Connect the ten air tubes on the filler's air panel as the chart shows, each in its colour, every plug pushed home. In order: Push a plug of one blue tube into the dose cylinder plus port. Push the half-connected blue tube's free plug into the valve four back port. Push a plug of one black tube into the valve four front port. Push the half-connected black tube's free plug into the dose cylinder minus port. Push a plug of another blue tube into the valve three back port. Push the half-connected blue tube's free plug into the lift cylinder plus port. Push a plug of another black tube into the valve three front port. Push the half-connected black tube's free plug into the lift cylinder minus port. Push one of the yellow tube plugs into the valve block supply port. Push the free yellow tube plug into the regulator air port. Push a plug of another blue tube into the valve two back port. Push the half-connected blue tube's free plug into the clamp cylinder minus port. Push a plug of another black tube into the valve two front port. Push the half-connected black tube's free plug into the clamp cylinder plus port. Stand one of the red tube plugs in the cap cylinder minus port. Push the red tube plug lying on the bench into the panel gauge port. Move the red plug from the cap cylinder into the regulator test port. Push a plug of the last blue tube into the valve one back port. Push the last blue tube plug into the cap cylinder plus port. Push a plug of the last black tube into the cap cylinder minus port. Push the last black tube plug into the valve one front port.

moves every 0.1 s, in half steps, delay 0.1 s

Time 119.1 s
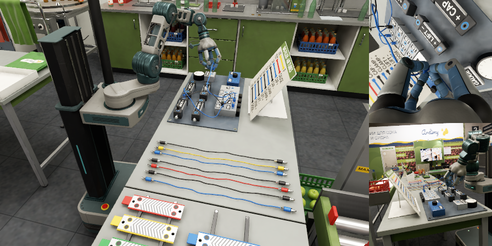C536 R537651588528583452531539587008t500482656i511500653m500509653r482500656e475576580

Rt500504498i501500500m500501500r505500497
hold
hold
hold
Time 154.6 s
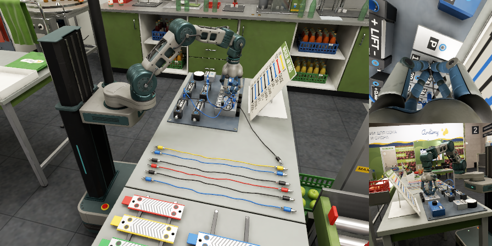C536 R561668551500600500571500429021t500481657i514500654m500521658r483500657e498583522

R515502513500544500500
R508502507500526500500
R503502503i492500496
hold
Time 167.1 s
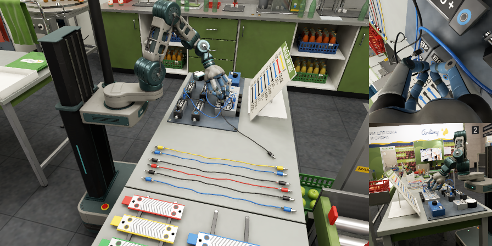C536 R548665532540575447547533582009t500483657i512500654m500511654r480500657e480568545

R500506500
R500508500t500507498i495500498m500495498r512500495
R500510500t500509496i493500496m500493496r514500493
R501510502t500510496i491500495m500492495r516500492
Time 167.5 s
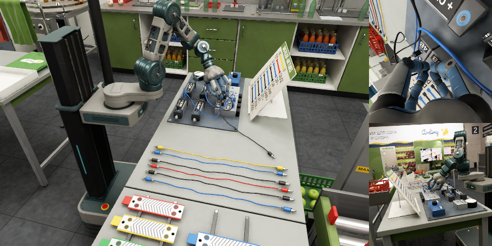C536 R548666532540575447547533582008t500484656i511500654m500510654r480500657e481568546

Rt500511495i490500494m500490494r518500491
R503508501t500512494i488500493m500488493r520500490
Rt500513494i488500493m500488493r521500490
hold
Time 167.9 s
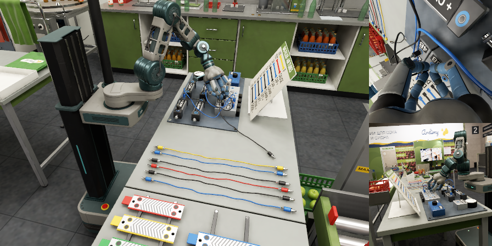C536 R548666532540574447547533582006t500484656i510500653m500509654r481500656e481568546

Ri488500493
R503500501
R503492501
R503492503
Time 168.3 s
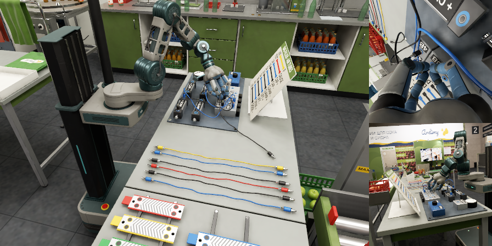C536 R548665532540575447546533582005t500485656i510500653m500509654r480500657e480568545

R502494504t500508496i494500497m500494497r515500493
R502502504t500504499i499500500m500499500r510500496
R501506502t500503499
R500508500i499500500r510500496
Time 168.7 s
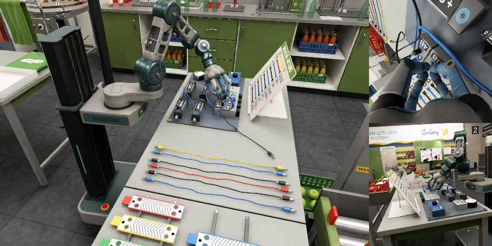C536 R548665533540575447546533582007t500485657i511500655m500511655r479500658e480568546

R500506500m500499500r510500496
R500506500t500503499i499500500r509500497
R500508500r510500496
R500510500t500504498i498500499m500498499
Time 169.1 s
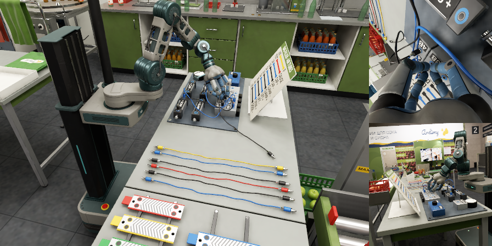C536 R548667533540575447546533582006t500487656i512500655m500511655r485500656e481569546

R502506499t500501500i499500500m500499500r502500499
Rt500497501i504500502m500505502r497500502
R500502500i505500503
Rt500497501i506500503
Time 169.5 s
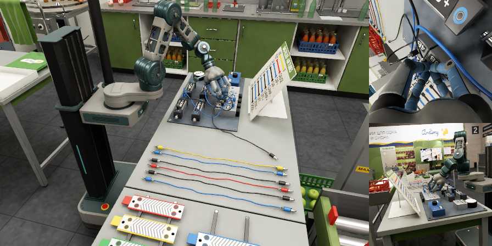C536 R548667533540575447547533582009t500485657i512500655m500514656r485500657e481569546

Ri507500503
R500500500i508500503m500503501
Ri509500504m500504502
Ri509500504
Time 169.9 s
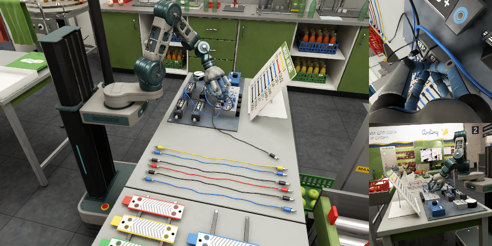C536 R548667533540575447547533582012t500484657i513500656m500515657r484500657e481569546

Ri509500504m500502501
Ri510500504
hold
Ri511500504m500502501
R499494507503500507500i511500505
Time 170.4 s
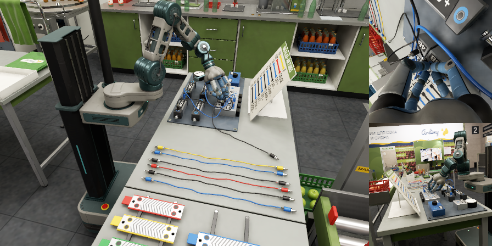C536 R548667533540575447547533582013t500484657i513500656m500516657r484500657e481569546

R500480515507498515500t500496500i516500505m500506501r496500500
R505468522507498521500t500492500i520500503m500509500r491500500
R511464524507500521500t500496500i508500500m500503499r496500500
R515462524506500519500t500492500i502500497m500507499r492500500
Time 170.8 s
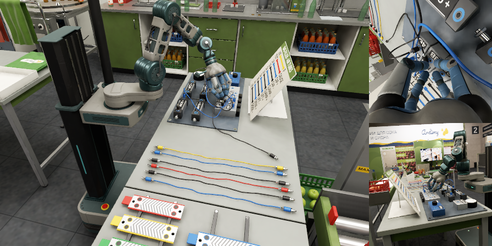C536 R549662537532581451542534584024t500479657i530500660m500522658r479500657e481568544

R516462521507498515500i497500497
R516466517506498513500i497500498m500504500
R515474513504500509500
R509486509
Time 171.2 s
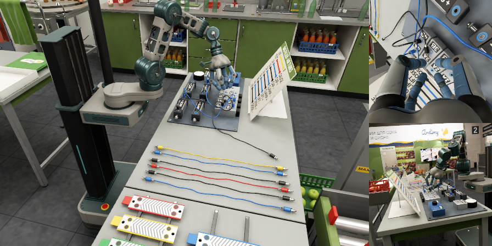C536 R552655541523586455537535586035t500473657i528500658m500527657r474500657e483568545

hold
R500498500500500500500
hold
hold
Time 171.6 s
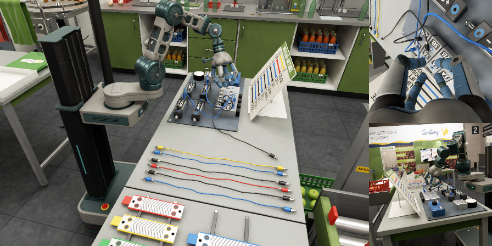C536 R552653542522587455537535586035t500473657i527500657m500527657r473500657e483569546

R499498494504510500500
R499496487511520500500t500499500i501500500m500502500r498500500
R499496483515528500500
R498494481517532499500t500498500i503500500m500503500r497500500
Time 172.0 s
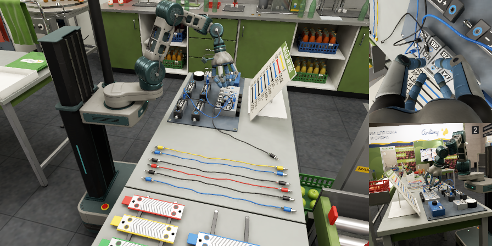C536 R552653540518589458545531584036t500472657i527500657m500528657r472500657e484568543

R498494481517532499500t500498500
R498496481517532499500t500497500i504500500m500503500r497500500
R499498483517532499500
R498500486517532499500t500496500i503500500m500503500r497500500
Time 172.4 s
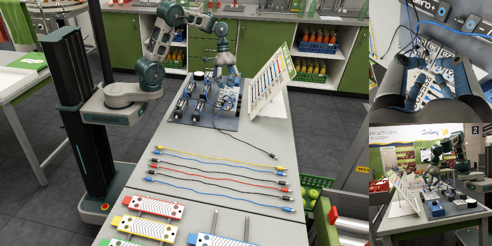C536 R552652537509594466565520573042t500470657i531500657m500530657r469500657e485568538

R498500486519532498500
R498500486519532498500t500497500i503500500m500504500r496500500
R498502486519532498500t500498500m500503500r497500500
R497504488519532498500t500498500i503500500m500503500r497500500
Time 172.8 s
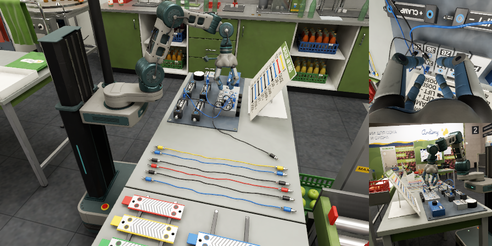C536 R551652534503597477581511557049t500466657i534500658m500534657r466500657e484567531

R497504488517532499500
R498504490519532498500
R500506491519532498500
R500510489519532498500
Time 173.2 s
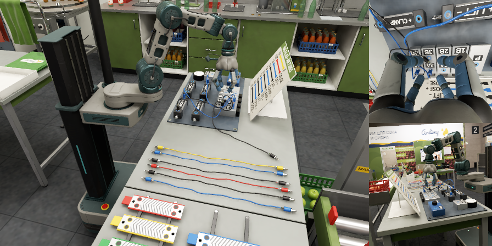C536 R551653532500599489593504537053t500464657i536500658m500536658r464500657e484566525

R498520490517528499500
R497532488513520501500
R498546490508512499500
R499554494
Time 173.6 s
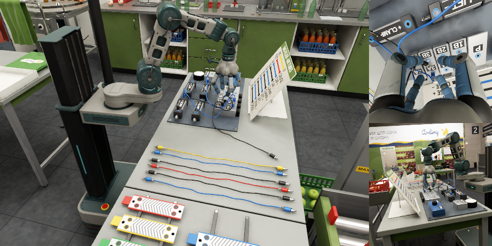C536 R550659530499600499598501520053t500464657i536500658m500536658r464500657e485566521

R499546498
R499534498t500506500i494500500m500494500r506500500
R498518496t500512500i488500500m500488500r512500500
R498506495t500512500i488500500m500488500
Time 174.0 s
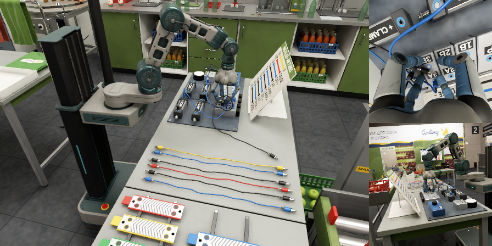C536 R550668530500600500598500519048t500467657i534500658m500534658r467500657e487568521

R497502493t500512500i488500500m500488500r512500500
R497502493t500502499i496500499m500496499r503500499
R497502493t500506497i490500496m500490496r510500496
R495502494t500510496i485500493m500485493r516500493
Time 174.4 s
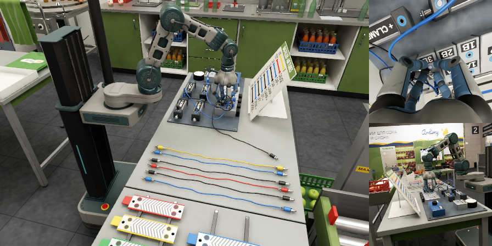C536 R550668529500600500598500519025t500478657i522500657m500522657r477500657e487567521

Rt500511496i485500493m500485493r516500493
Ri490500496
hold
hold
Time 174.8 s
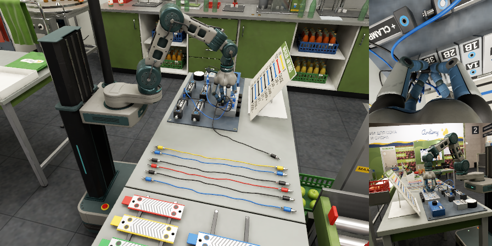C536 R549668528500600500598500519015t500480656i512500653m500514654r481500656e487567520

R505500515500498500500i495500497
R508500533500496500500
R512500547500494500500
R513500553500492500500
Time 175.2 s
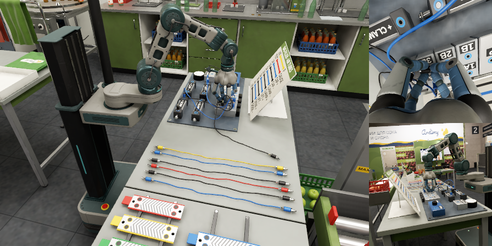C536 R550668533500600500598500521015t500480656i512500653m500514654r481500656e488568523

R515500553500492500500
R516500554500494500500
R513500553500494500500
R512500552500494500500
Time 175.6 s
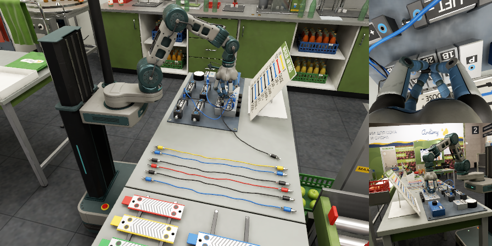C536 R553668544500600500597500526015t500480656i512500653m500514654r481500656e491570530

R513500543500496500500
R510500533500496500500t500507497i496500498m500495498r510500496
R504500518t500502499i499500499m500498499r503500499
Rt500499500i501500500m500501500r499500500
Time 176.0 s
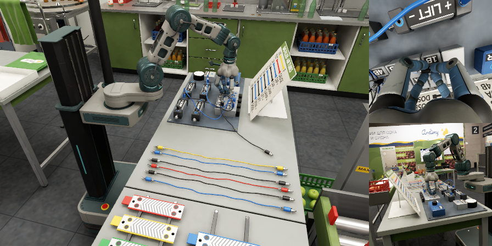C536 R555668553499600499596501529015t500480657i512500653m500514654r480500656e493572534

Rt500497500i503500500m500503500r497500500
Rt500495500i505500500m500506500r495500499
Rt500494500i510500502m500509502r494500500
Rt500494501i511500504m500509503r494500501
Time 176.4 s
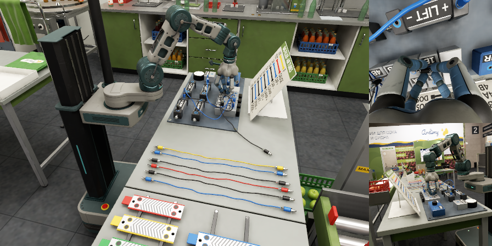C536 R555668553499600500596501529023t500476657i516500653m500518654r476500656e493572534

Rt500497500i509500503m500508502r497500501
R502496499m500504502
R503482497502500499500t500501500i503500501m500503501
R504466494504500498500t500502500i497500500m500497500r503500499
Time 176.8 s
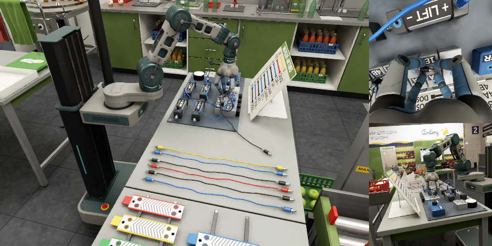C536 R555667553499600500596501529035t500472657i526500657m500526657r472500657e493571533

R508458490514500492500t500506498i491500497m500491497r509500497
R513460485523500488500t500501499i498500499m500497499r503500499
R518464477528500485500t500499501i504500501m500503501r498500501
R521468478527500486500m500506502
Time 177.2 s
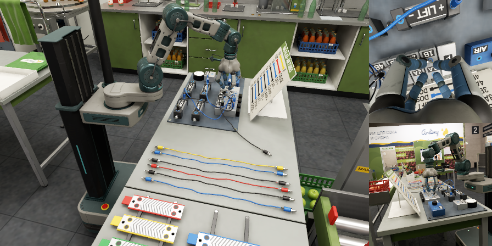C536 R558659551506599511595491529027t500475656i521500655m500521655r477500655e488568525

R513480485516500493500
hold
R500500500502500499500
hold
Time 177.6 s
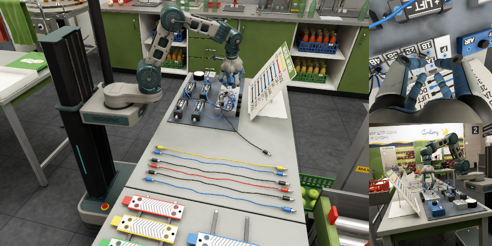C536 R560655548511597521595484527035t500473658i527500657m500526657r473500657e487567521

hold
hold
R498498496506504495500
R495496494513510490500
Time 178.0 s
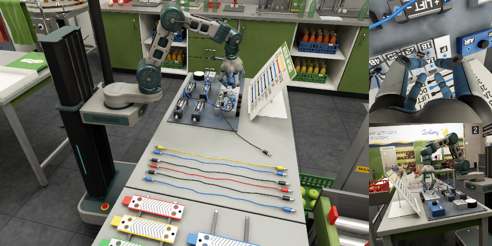C536 R560655549512597522595483527035t500473658i527500657m500527657r473500657e486567521

R490494487519514483500
R490494487521518479500
R489496485524518480500
R490496487524518480500
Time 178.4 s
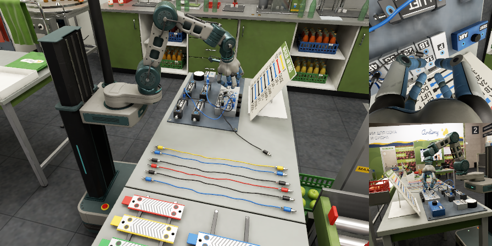C536 R559654546527591533594468513035t500473658i527500657m500527657r473500657e477564515

R492498486524518480500
R490498487521518479500
R490500487521518479500
R490500487524518480500
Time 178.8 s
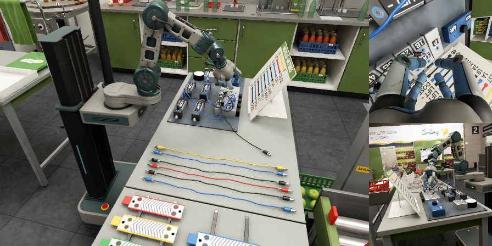C536 R557653544545579542588454493035t500473658i527500657m500527657r473500657e470562511

R492502486522518481500
R492502488520516482500
R491500491518512486500
R492500493513510490500
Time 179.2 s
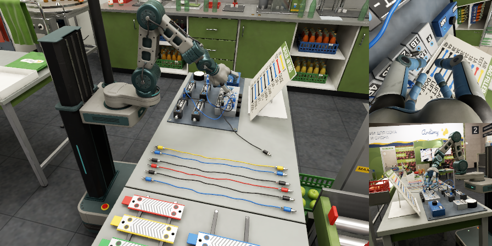C536 R556653542560565547580445475035t500473658i527500657m500527657r473500657e468562507

R498502495506506493500
R500502500503502497500
hold
hold
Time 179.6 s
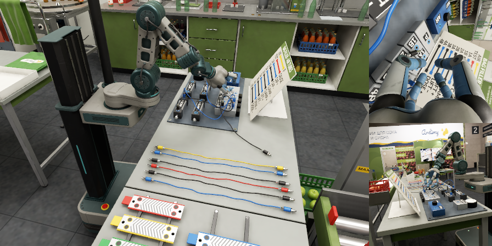C536 R556653541564560548576443469035t500473658i527500657m500527657r473500657e468562506

R491500515500498500500
R484504529502496499500
R486520533503494497500e521504493
R493538527503492497500e545512482
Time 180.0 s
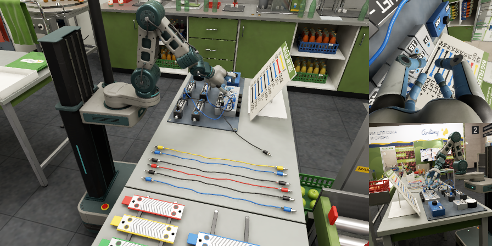C536 R554654545564559550576443470035t500473658i527500657m500527657r473500657e469562507

R498544514e549516482
R500538509e541516488
R499528503e531512491
R499522498t500505500i496500500m500496500r504500500e523510492
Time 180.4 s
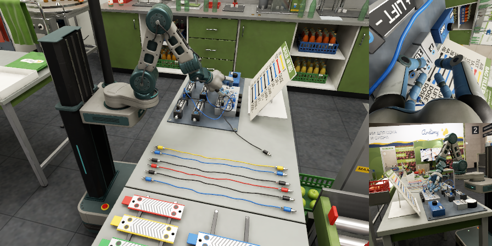C536 R553663548563558552576442472035t500473658i527500657m500527657r473500657e478565504

R500516500e517508494
R500512500t500505500i496500500m500495500r504500500e512508497
R500512500t500505500i496500500m500495500r504500500e509508496
R500514500t500504500i496500500m500495500r503500501
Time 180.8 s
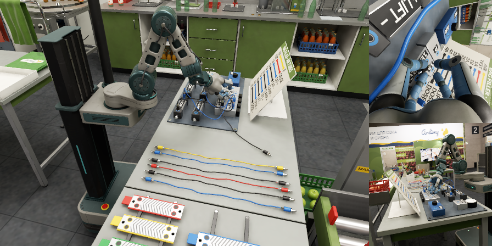C536 R553666548563557552576442471025t500479657i523500657m500523657r478500657e481567503

Ri496500500r497500501
Rt500503500i496500500m500496500
Rt500501499i499500499m500499499r500500501
Rt500506498i493500497m500493497r507500498
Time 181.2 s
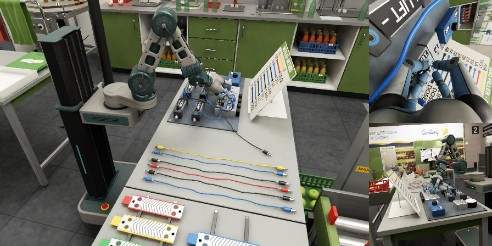C536 R553666548563557552576442471017t500481658i519500657m500518657r480500656e481567503

Rt500511495i487500493m500486493r515500494
Rt500513493i483500491m500483491r518500491
Rr518500491
R498496501i491500495
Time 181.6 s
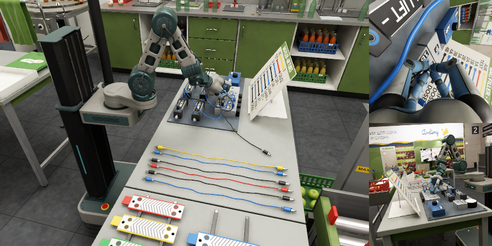C536 R553666548563557552576442471008t500482657i511500653m500509653r481500656e481567503

R498474501m500491495
R500464500t500511495i494500497m500494497r515500493e461486496
R500478500t500507497i499500500m500499500r509500496e475492494
Rt500506498i501500501m500501501r508500497
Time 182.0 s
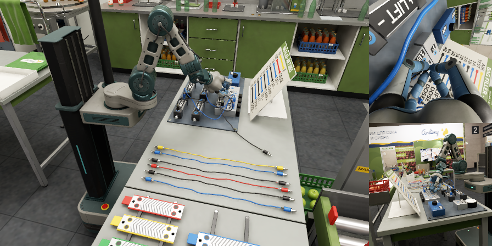C536 R553662548563558552576442472008t500482657i511500653m500509653r481500656e475565502

Rr508500497
hold
Ri499500499m500499499
hold
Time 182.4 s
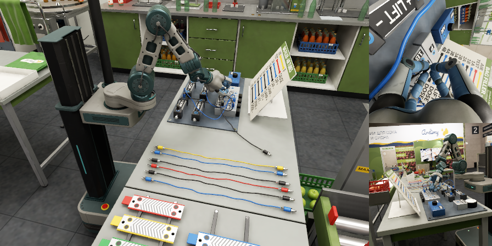C536 R553661548563558552577442472010t500482658i513500654m500511655r480500657e475565502

R500484500497498503500
R503460501494494507500
R507434501487486515500
R513414501479478522500
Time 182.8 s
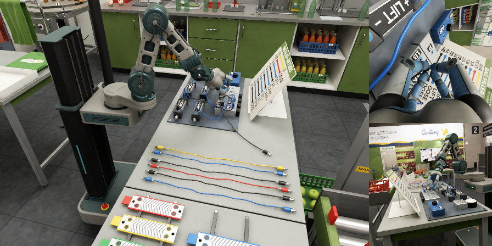C536 R553656548559562552579444476010t500482657i513500654m500511654r480500657e468563503

R518412496470472531500t500507497i497500499m500497499r511500496
R518424492463468534500t500509496i495500498m500495498r513500494
R518444487457466532500t500510495i493500497m500494497r515500493
R516462486455466531500t500511495i492500496m500492496r516500492
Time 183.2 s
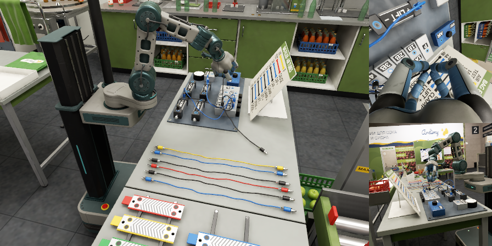C536 R556639547533583545592461505009t500482657i512500654m500510654r480500657e471563505

R512480482453466528500t500512494i491500495m500491495r518500491
R511492480452464526500t500513494i490500494m500490494r519500490
R505500482456468520500
R503506488466476513500
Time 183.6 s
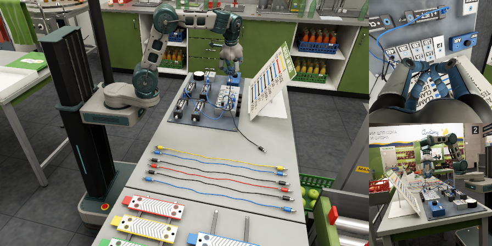C536 R558635542507598519591486538007t500483657i511500653m500509653r481500657e486568513

R500506491473480508500
R500508491475482507500
R501510493475482507500
R499512494476484504500
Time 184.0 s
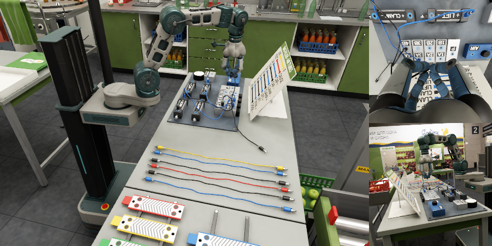C536 R558637538500600500585500552007t500483657i511500653m500509653r480500657e489570520

R498516495476484504500
R495518494475484503500
R492522497473482503500
R489528490464478503500
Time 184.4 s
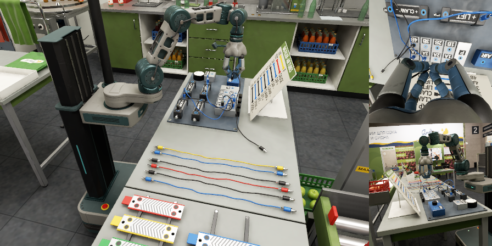C536 R558639537498599485578510561007t500483657i511500653m500509653r480500657e494572538

R491538489455472503500
R495544494452474502500
R498540496456480500500
R500538500462488499500
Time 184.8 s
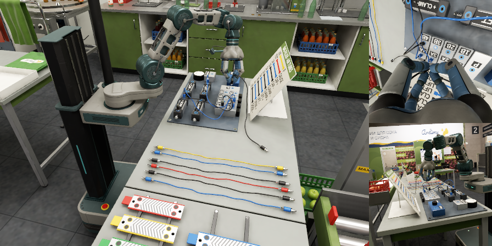C536 R557646534503591458567530568007t500483657i511500653m500509653r480500657e495576551

R501534502469494499500
R500520500479498498500t500511494i492500495m500493495r517500491
R500508500t500507497i498500499m500498499r512500495
Rt500505497i501500500m500501500r509500496
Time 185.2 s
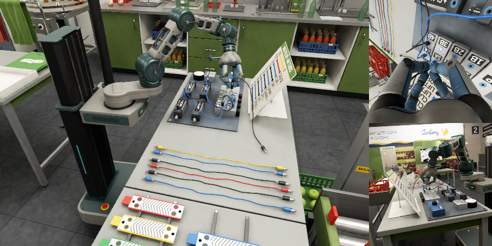C536 R557651534506582443564541565007t500483657i511500653m500509653r480500657e497579558

hold
Rt500506497
hold
R493502499
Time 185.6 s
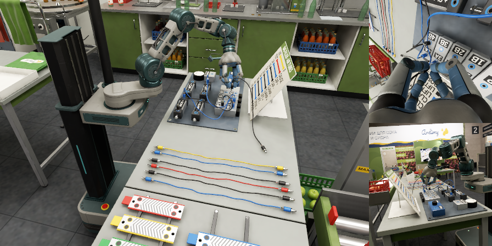C536 R557651534506581442564541564010t500482657i513500654m500511654r480500658e497579558

R475512498t500507497i497500499m500498499r510500495
R456524495
R458538495t500508497i496500499m500497499r511500495
R472548497t500509496i495500497m500494497r514500493
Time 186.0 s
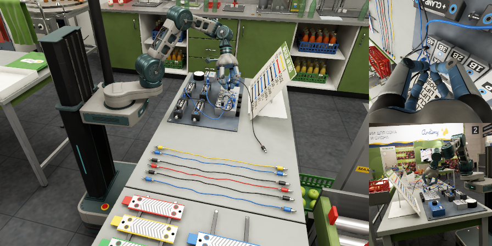C536 R551655533506581442564541564009t500482657i512500654m500511654r480500657e492575554

R487546499t500510495i493500496m500493496r516500492
R496534500t500512494i491500495m500491495r518500491
R498520501t500513493i490500494m500490494r520500490
R500510500t500511494i492500495m500492495r518500491
